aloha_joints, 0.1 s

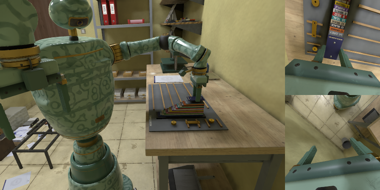R joints 135 67 -101 113 164 -136 99, 386 -334 283, 0 0 -100, 0 100 0, 110. L joints 112 48 -110 86 130 -98 99, 537 310 114, -1 1 -100, -54 84 1, 44. Torso joints 333. Base. Camera 753 -461 463, -53 75 -40, 82 56 -5
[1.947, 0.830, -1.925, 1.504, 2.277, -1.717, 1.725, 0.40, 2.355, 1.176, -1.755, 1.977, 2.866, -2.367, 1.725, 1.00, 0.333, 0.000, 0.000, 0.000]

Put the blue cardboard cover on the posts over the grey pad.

[1.935, 0.832, -1.924, 1.508, 2.263, -1.705, 1.722, 0.32, 2.355, 1.177, -1.755, 1.978, 2.866, -2.367, 1.725, 1.00, 0.333, 0.000, 0.000, 0.000]
